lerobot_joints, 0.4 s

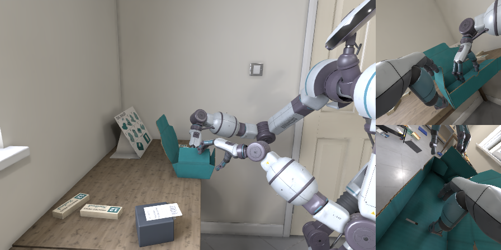R joints 52 39 -14 93 75 -85 -66, 712 -315 803, 14 -1 -99, 17 99 1, 91, tips 21 2 153, 30 114 154, 6 113 154. L joints 35 12 -34 122 5 -45 15, 646 -118 890, 51 -40 -76, -67 37 -65, 90, tips 21 -3 153, 29 -114 155, 6 -113 154. Torso joints 441. Base. Camera 794 1027 1333, -3 -97 -24, -100 3 1
{"right_j1.pos": 51.7, "right_j2.pos": 38.5, "right_j3.pos": -13.5, "right_j4.pos": 92.6, "right_j5.pos": 74.6, "right_j6.pos": -85.5, "right_j7.pos": -66.1, "right_grip.pos": 76, "right_thumb_x.pos": 21.1, "right_thumb_y.pos": 2.4, "right_thumb_z.pos": 153.0, "right_index_x.pos": 29.7, "right_index_y.pos": 113.5, "right_index_z.pos": 154.4, "right_middle_x.pos": 5.7, "right_middle_y.pos": 113.3, "right_middle_z.pos": 154.3, "left_j1.pos": 35.4, "left_j2.pos": 11.6, "left_j3.pos": -34.1, "left_j4.pos": 122.2, "left_j5.pos": 5.1, "left_j6.pos": -45.1, "left_j7.pos": 14.8, "left_grip.pos": 76, "left_thumb_x.pos": 21.0, "left_thumb_y.pos": -2.9, "left_thumb_z.pos": 153.0, "left_index_x.pos": 29.5, "left_index_y.pos": -113.7, "left_index_z.pos": 154.6, "left_middle_x.pos": 5.5, "left_middle_y.pos": -112.8, "left_middle_z.pos": 154.3, "t1.pos": 440.6, "forward.pos": 0.0, "left.pos": 0.0, "turn_left.pos": 0.0}

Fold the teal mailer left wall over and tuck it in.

{"right_j1.pos": 50.9, "right_j2.pos": 38.0, "right_j3.pos": -12.9, "right_j4.pos": 91.0, "right_j5.pos": 75.9, "right_j6.pos": -84.7, "right_j7.pos": -68.1, "right_grip.pos": 73, "right_thumb_x.pos": 24.4, "right_thumb_y.pos": 4.8, "right_thumb_z.pos": 153.7, "right_index_x.pos": 30.1, "right_index_y.pos": 112.5, "right_index_z.pos": 154.6, "right_middle_x.pos": 5.7, "right_middle_y.pos": 113.5, "right_middle_z.pos": 154.3, "left_j1.pos": 41.7, "left_j2.pos": 14.0, "left_j3.pos": -41.4, "left_j4.pos": 116.9, "left_j5.pos": 9.1, "left_j6.pos": -46.8, "left_j7.pos": 15.1, "left_grip.pos": 75, "left_thumb_x.pos": 21.2, "left_thumb_y.pos": -2.3, "left_thumb_z.pos": 152.6, "left_index_x.pos": 30.2, "left_index_y.pos": -114.0, "left_index_z.pos": 154.6, "left_middle_x.pos": 5.5, "left_middle_y.pos": -113.0, "left_middle_z.pos": 154.3, "t1.pos": 440.0, "forward.pos": -0.1, "left.pos": 0.0, "turn_left.pos": 0.0}
